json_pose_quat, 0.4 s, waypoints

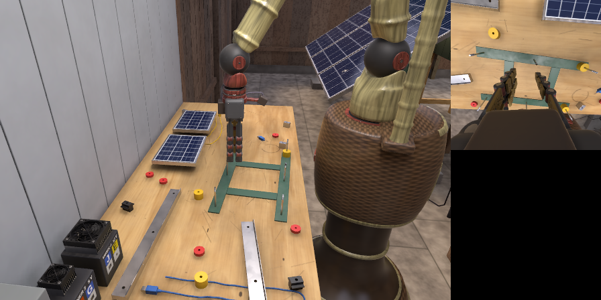R 422 295 112, 0 -1 -100, 34 -94 0, 45. Base. Camera 136 1117 584, 32 -82 -47, -93 -36 -1
{"arm": {"position": [0.422, 0.295, 0.112], "rotation": [0.003, 0.985, 0.170, -0.003], "gripper": 0.045}, "base": [0.000, 0.000, 0.000]}

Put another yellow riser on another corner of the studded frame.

{"arm": {"position": [0.491, 0.415, 0.058], "rotation": [0.000, 0.965, 0.262, 0.000]}}
